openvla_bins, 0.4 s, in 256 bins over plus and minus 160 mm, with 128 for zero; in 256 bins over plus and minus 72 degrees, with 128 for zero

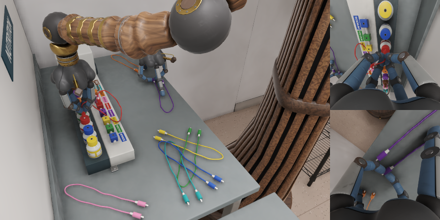R -60 -149 1297, 0 78 63, -93 22 -28, 6, tips 0 -12 161, 135 0 167, 0 14 161, -134 0 166. L -286 -13 866, -2 73 69, -35 64 -69, 0, tips 0 13 179, 11 -1 180, 1 -7 179, -7 0 182. Base. Camera 1562, 1 -78 -63

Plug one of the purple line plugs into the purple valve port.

128 128 128 128 128 128 0 128 128 128 128 128 128 128 128 128 128 128 128 129 130 129 128 128 128 0 128 132 131 134 128 133 128 122 133 121 128 134 128 128 128
